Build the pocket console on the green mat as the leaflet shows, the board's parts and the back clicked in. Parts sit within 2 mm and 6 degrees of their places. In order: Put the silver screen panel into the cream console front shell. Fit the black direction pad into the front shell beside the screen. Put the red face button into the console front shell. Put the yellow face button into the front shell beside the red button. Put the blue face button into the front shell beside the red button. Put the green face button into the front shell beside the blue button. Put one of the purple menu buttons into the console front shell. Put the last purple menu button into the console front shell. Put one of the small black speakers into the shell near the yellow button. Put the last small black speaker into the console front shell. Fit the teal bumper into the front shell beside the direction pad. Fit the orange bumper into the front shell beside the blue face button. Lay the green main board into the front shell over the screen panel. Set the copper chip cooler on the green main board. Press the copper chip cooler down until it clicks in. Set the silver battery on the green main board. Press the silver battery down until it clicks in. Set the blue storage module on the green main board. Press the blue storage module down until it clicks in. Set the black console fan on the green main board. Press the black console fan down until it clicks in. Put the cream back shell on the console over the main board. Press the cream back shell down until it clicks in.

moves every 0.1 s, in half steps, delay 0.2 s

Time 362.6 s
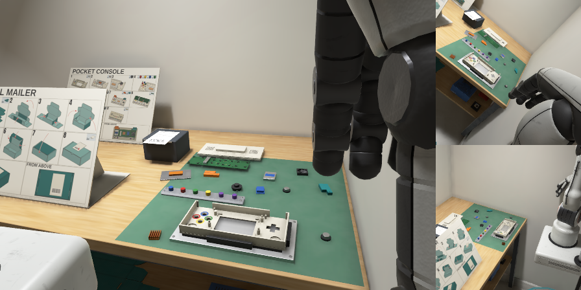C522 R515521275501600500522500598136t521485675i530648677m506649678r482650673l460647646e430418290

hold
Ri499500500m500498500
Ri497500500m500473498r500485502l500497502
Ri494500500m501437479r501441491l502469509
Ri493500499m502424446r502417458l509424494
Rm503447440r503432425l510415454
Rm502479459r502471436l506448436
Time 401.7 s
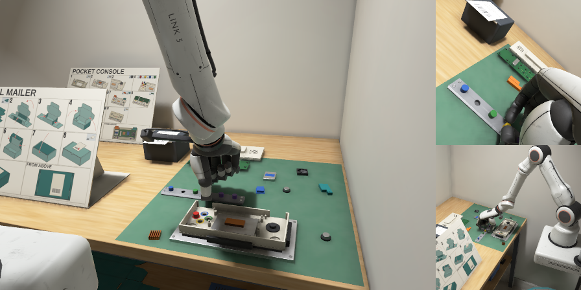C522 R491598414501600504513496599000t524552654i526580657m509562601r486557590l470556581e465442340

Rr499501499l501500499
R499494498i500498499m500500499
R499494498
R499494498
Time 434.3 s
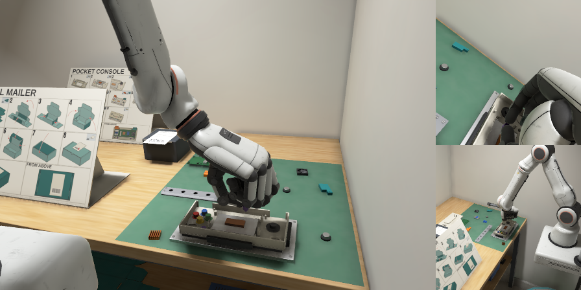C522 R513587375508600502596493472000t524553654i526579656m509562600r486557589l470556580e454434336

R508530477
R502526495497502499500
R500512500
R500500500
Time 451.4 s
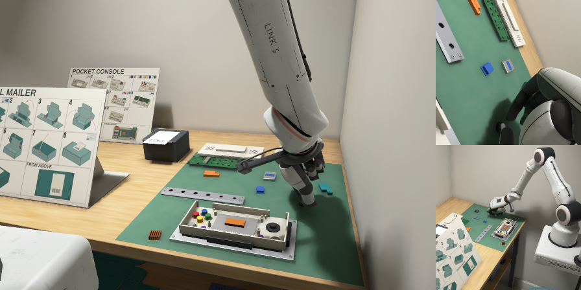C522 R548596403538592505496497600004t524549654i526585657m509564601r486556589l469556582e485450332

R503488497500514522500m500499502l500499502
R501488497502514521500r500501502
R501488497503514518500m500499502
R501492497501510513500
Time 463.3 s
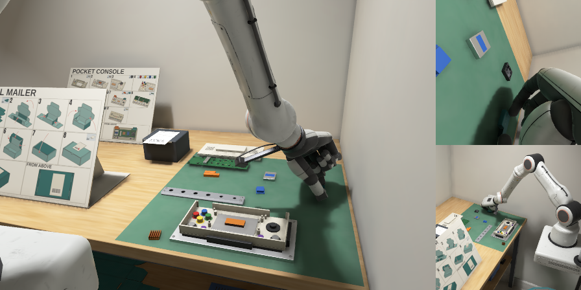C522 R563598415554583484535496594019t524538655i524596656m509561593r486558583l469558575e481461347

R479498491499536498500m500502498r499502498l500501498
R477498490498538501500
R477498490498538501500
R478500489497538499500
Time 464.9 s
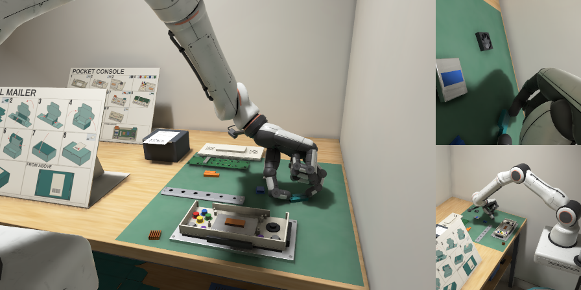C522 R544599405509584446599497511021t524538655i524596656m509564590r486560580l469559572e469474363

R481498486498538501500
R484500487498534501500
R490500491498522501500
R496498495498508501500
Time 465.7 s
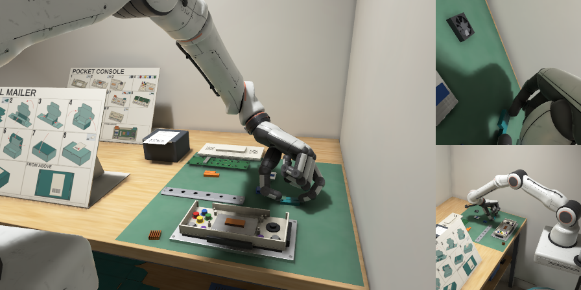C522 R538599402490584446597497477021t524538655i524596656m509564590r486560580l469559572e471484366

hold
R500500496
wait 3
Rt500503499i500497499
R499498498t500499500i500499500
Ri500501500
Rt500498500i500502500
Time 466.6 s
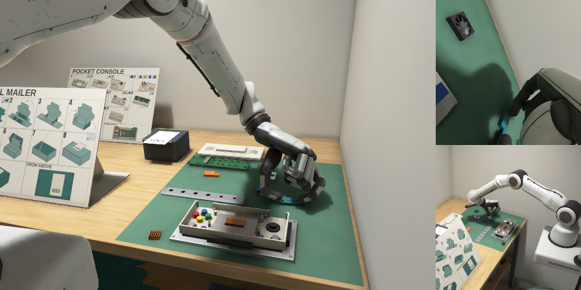C522 R539599402490584446597497477021t524538655i524596656m509564590r486560580l469559572e471484365

Rt500497500i500503500m500500501r500500501l500500501
Rm500499507r500497504l500499502
Rm500499508r500498509l501497507
Rm500500509r500499506l501498504
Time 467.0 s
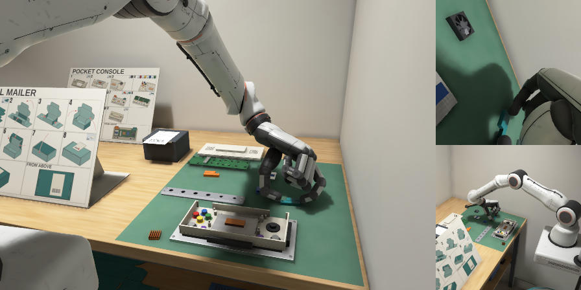C522 R539599402489584446597497477025t524535655i524598656m509563592r486559581l468559573e471484365

R499490498m500500508r500500504l501498507
R499476498m500499506r500500503l501499506
R497472499504492499500m500499504
R496482500508478499500r500500503
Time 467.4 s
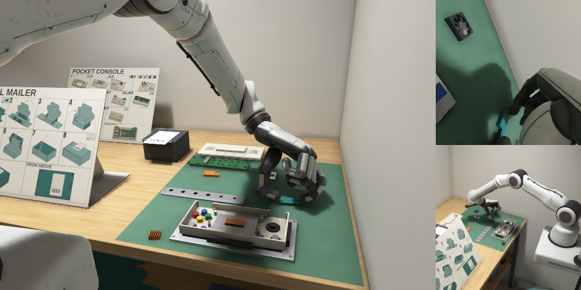C522 R539597402489584446597497477025t524534655i524599656m509562603r486558589l469556582e471483365

R496490500510468498500r500500503l501500501
R497494499513466499500r500500503
R497494497514464499500
R497494497515464500500
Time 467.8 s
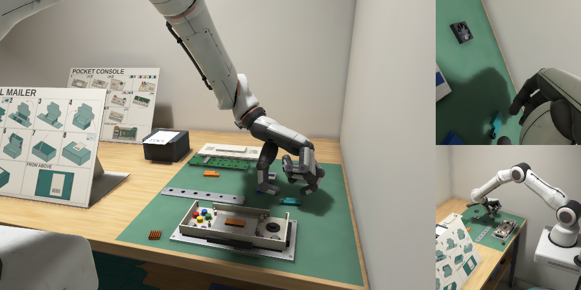C522 R539595402501587451600497497025t524534655i524599656m509562605r486558593l470555584e468469361

R497496497513464501500
R499496496513466501500
R497496497514466503500
R497494497515464505500
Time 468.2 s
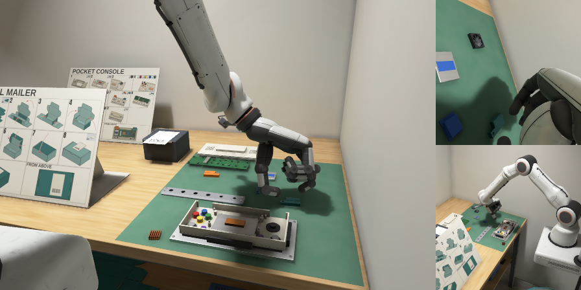C522 R539594403511591460598497521025t524534655i524599656m509562605r486558593l470555584e467460356

R499494496513466506500
R500496496513466506500
R501496497514466507500
R501496497512468508500
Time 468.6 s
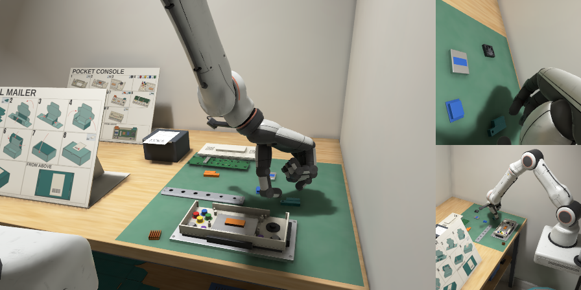C522 R539594403518594472588497547025t524534655i524599656m509562605r486558593l470555584e467451349

R500496496511472506500
R500496496509474507500
R501496497509478507500
R504496499509480505500
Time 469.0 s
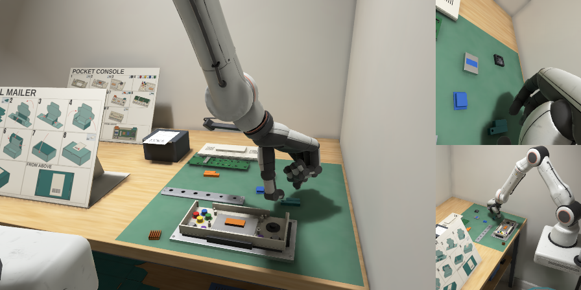C522 R539594403519597483575497566025t524534655i524599656m509562605r486558593l470555584e470447342

R504496499506484504500
R502496499504486505500
R502496499504486505500
R502496499504488505500
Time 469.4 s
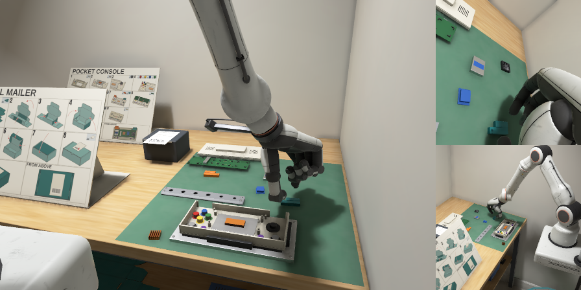C522 R539593403517598490563497577025t524534655i524599656m509562605r486558593l470555584e473445338

R502496499504488505500
R500496500506486504500
R499498498504486505500
R499498498504488505500
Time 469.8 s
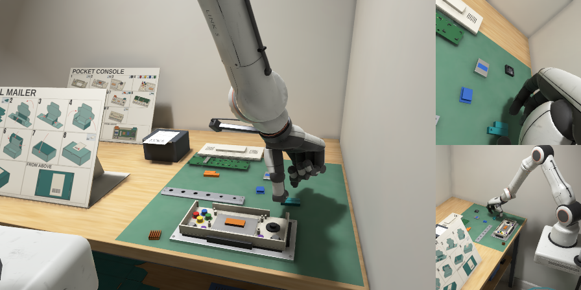C522 R540593404514599494555497583025t524534655i524599656m509562605r486558593l470555584e475445335

R500498500503488503500
R500498500503486503500
R500498500504486505500
R499496498503484507500
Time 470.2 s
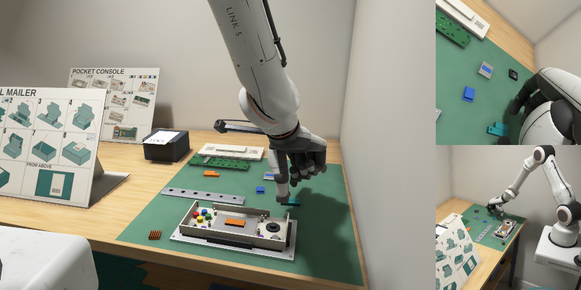C522 R540593404513599497548497588025t524534655i524599656m509562605r486558593l470555584e477445334

R499498498503482507500
R499498498503482507500
R501498497503480507500
R502496499504472509500
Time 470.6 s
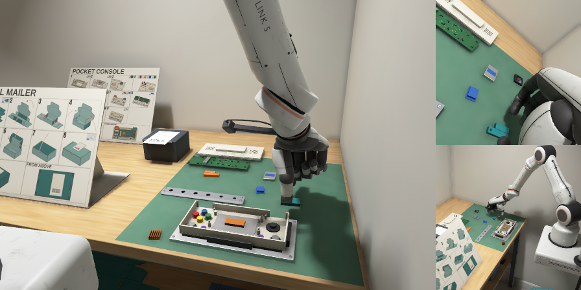C522 R540593404508600500535497594025t524534655i524599656m509562605r486558593l470555584e481447332

R502496499504472509500
R500498496502486506500
hold
R497498499501500502500
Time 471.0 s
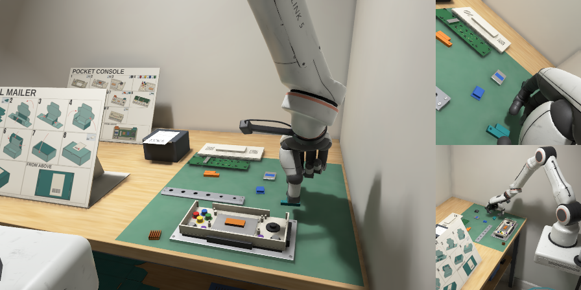C522 R540592404502600503519497598025t524534655i524599656m509562605r486558593l470555584e485450330

hold
hold
R497518499500504500500t500502500i500499500
R497534499500506500500t500506499i500495499m500500499r500500499l500500499
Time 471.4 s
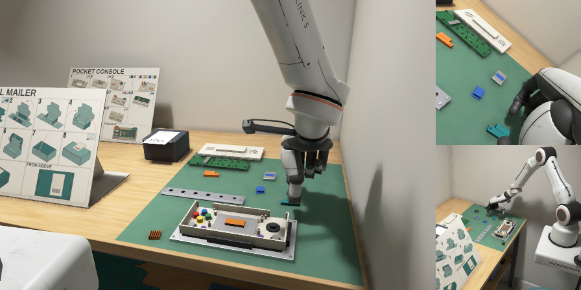C522 R540592404501600503519497598025t524534655i524599656m509562605r486558593l470555584e486450330

R497534499t500503500i500498500m500500501r500499500l500500501
R499520498t500505499i501496499m500500499r500500499l500500499
R499508498t501510497i502491496m500500496r500500496l501501497
Rt500499500i500498500m499500500r500500501l501500500
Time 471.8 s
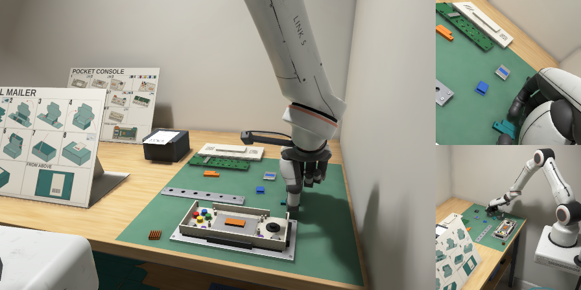C522 R540599404501600503521497598019t524539654i524595656m509562605r486557593l470555584e488454332

Ri499504502m500500502
hold
Rt500501501i500498501l500500501
Rt500507500i500495500
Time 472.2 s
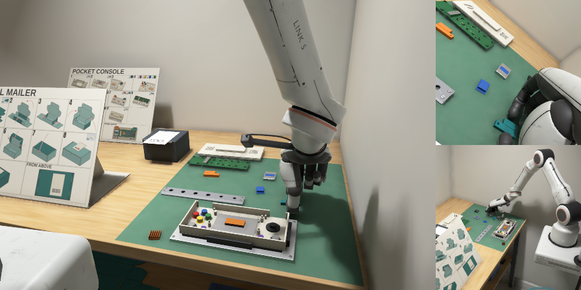C522 R540600404501600503521497598018t524539654i524594656m509561605r486557594l470555584e488454332

Ri500495500
Rt500504500i500495500
Ri500495500
Ri501495500
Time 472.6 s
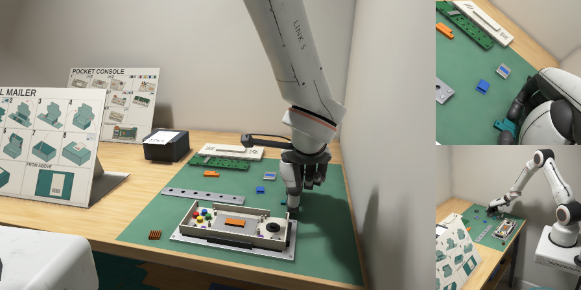C522 R540599404501600503521497598010t524545654i524591657m509562605r486557594l470555585e488454332

Rt500502500i501494500
Rt500503500i501494500
Rt500504500i500494500
Rt500501499i500498498r500500499l500500499
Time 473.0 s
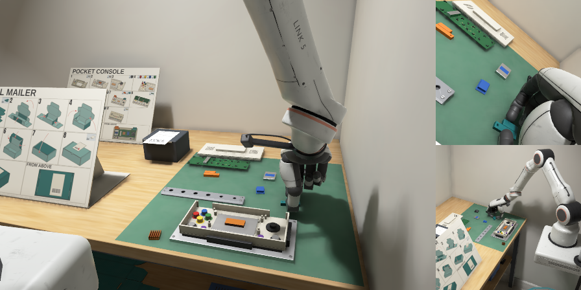C522 R540599404501600503521497598006t524546655i526584657m509562605r486557594l470555585e488454332

Rt501504497i501496496m500500497r500500497l500501497
Rt501507496i501493495m500499495r500500496l501500496
R497496499r500500496l501501496
R497482499t501509497m500500495r500500496l501501496
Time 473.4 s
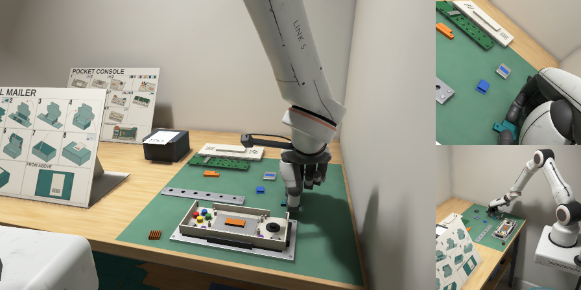C522 R540600404501600503521497598006t524545655i525583656m509561602r486557591l470556582e488454332

R497466497m500500495r500500496l501501497
R488450481500504500500m500500496r500501496l501501497
R474448461500506500500i501492497m500500496r500501496l500501497
R459458435500508500500t501509496m500500496r500501496l500501497
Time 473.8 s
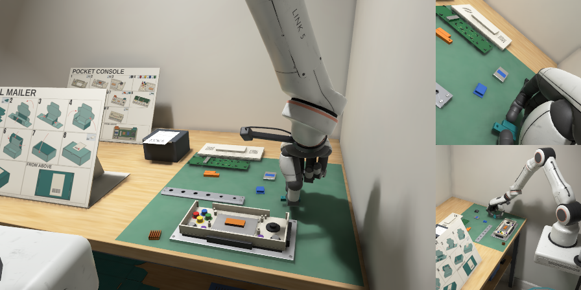C522 R540595404501600503521497598006t524545655i525583656m509561597r486557587l470557578e487451331

R446480418498508501500m500500496r500501496l500501497
R450500423498508501500m500501497l500501497
R459510439498506501500m500502498r499502498
R476514467
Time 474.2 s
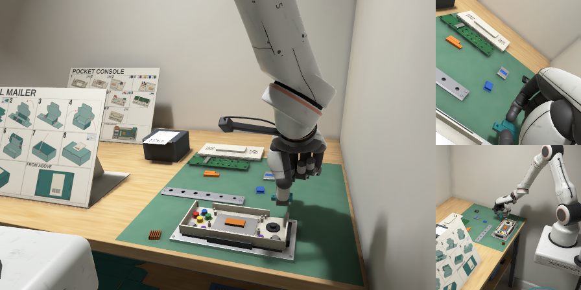C522 R531588390502600503528496596006t524545655i525583657m509561592r486558582l470559574e479440323

R491512488m500502498r499502499
hold
hold
hold
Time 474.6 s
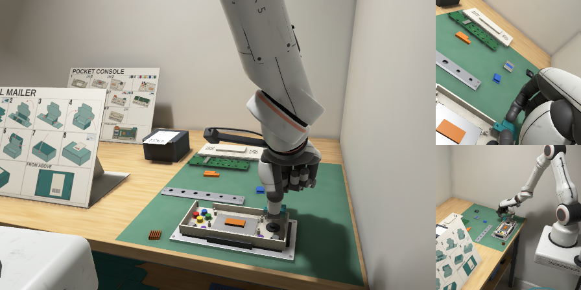C522 R527590384502600503529497596007t524545655i525583657m509564589r486560580l469559573e478438320

hold
hold
R498500501498502505500
R499500503497506508500
R501504504498504505500
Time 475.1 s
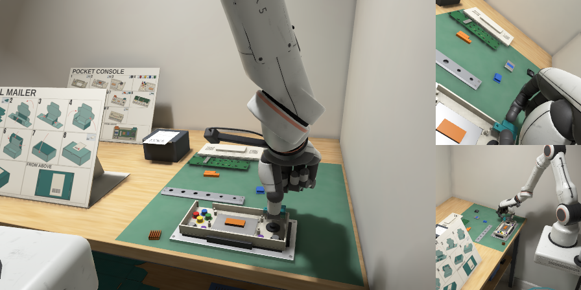C522 R527590384501600502530497595007t524545655i525583657m509564589r486560580l469559573e478438321

R500508500
R499510498
R499510498
R499510498
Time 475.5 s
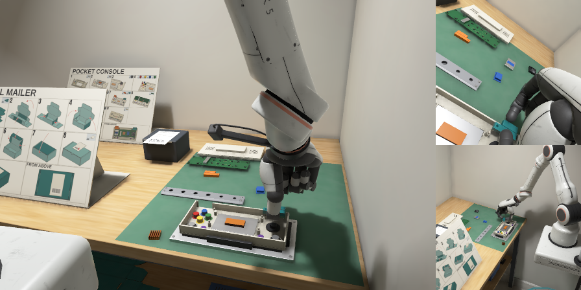C522 R527592384498600501532500595007t524545655i525583657m509564589r486560580l469559573e479440322

R497508499
R497506499
R499504498
R499502498
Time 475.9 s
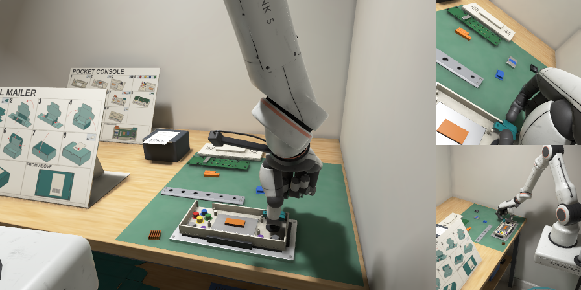C522 R527594384498600501532500595007t524545655i525583657m509564589r486560580l469559573e480441322

hold
hold
Rt500507497i501494497r500501499
Rt500502499i500498499r500500499
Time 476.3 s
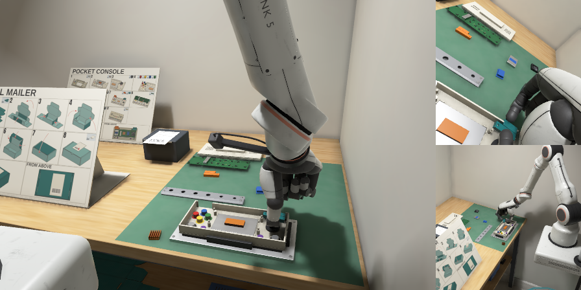C522 R527595384498600501532500595007t524546655i525584657m509564589r486561580l469559572e481441323

Rt500499500i500501500r500499500
Rt500498500r500499500
Rt500497500i500502500
Rt500497500i499506500m500499505r500499502l500499502
Rt500500499i499505500m500499508r500498509l501497508
Rt500501500m500499508l500499506
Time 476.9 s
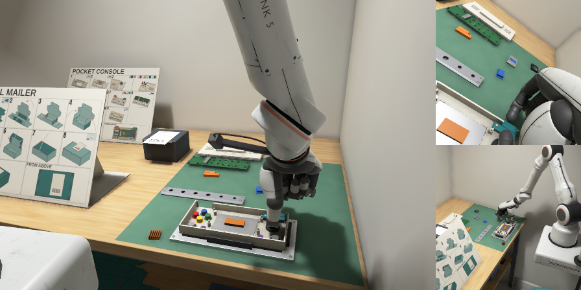C522 R527595384498600501532500595009t524544655i525585657m509564589r486560580l469559572e481441323

R498496501i500500499m499500509r500499505l500499503
R498484501m499499508r500500503l500500502
R499470498m500500503r500500503
R499464498m500500503r500500503l501500502
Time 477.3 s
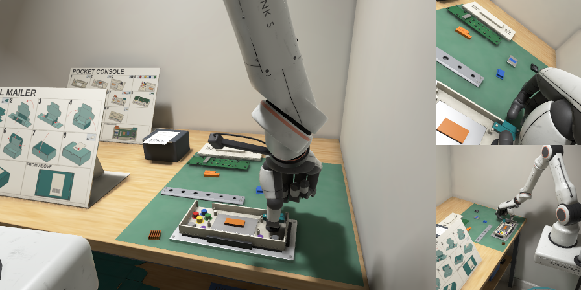C522 R527595384498600501532500595011t524544655i525590657m509563599r486558588l469557579e481441323

R497468499r500500503l501500502
R497480499r500500503l500500502
Rl500500502
Rm500500501
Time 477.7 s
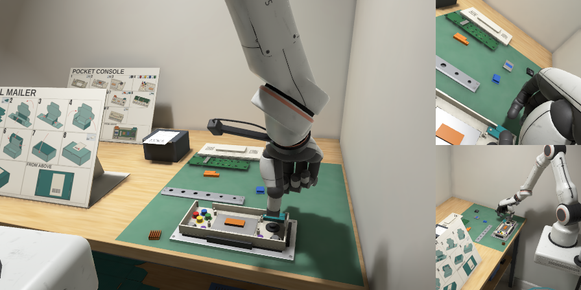C522 R527588384498600501532500595011t524544655i525590656m509562604r486557592l469557581e477437320

Rl501499501
Rl501499501
Rl501499501
B501502500
B505510500
B510520500
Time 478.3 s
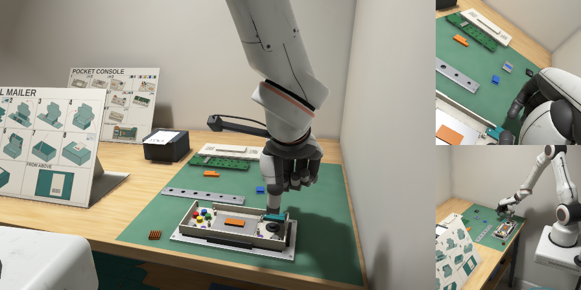C522 R527587384498600501532500595011t524544655i525590656m509562605r486557594l470555584e476437320

B515531500
B520540500
B524547500
B526552500
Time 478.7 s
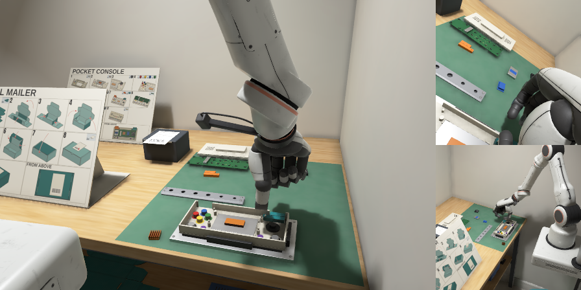C522 R518587391498600501532500595011t524544655i525590656m509562605r486557594l470555584e465437329

B528556500
B528557500
B528556500
B527555500
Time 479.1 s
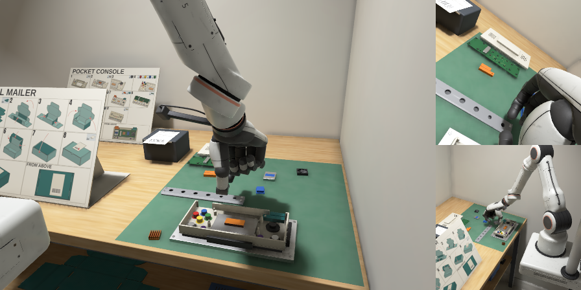C522 R497587408498600501532500595011t524544655i525590656m509562605r486557594l470555584e445437346

B525551500
B522545500
B518536500
B514527500
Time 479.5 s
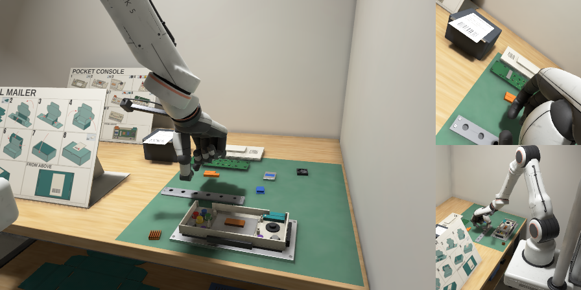C522 R479587422498600501532500595011t524544655i525590656m509562605r486557594l470555584e429437358

B509517500
B503507500
hold
hold
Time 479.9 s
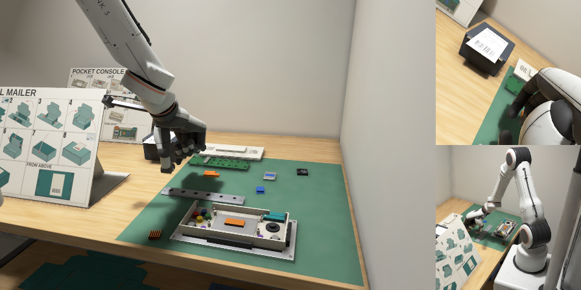C522 R468587432498600501532500595011t524544655i525590656m509562605r486557594l470555584e418437367

hold
hold
hold
hold
